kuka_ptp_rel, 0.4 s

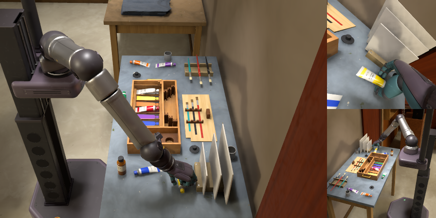R joints 58 72 19 71 38 21 -91, 551 -381 23, 0 0 -100, 100 4 0, 34, tips 15 23 125, 23 73 125, 6 72 126, -10 40 66, -21 39 59. Torso joints 820. Base. Camera 446 -1165 1108, 3 74 -67, 100 -2 2

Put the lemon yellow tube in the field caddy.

PTP_REL {A1 -0.02, A2 0.14, A3 0.09, A4 -0.01, A5 -0.01, A6 -0.16, A7 -0.05}
GRIP(9.7)
SET_thumb({thumb_x 0.1, thumb_y 5.8, thumb_z 0.1})
SET_index({index_x 0.0, index_y -6.5, index_z 0.0})
SET_middle({middle_x 0.0, middle_y -7.6, middle_z 0.1})
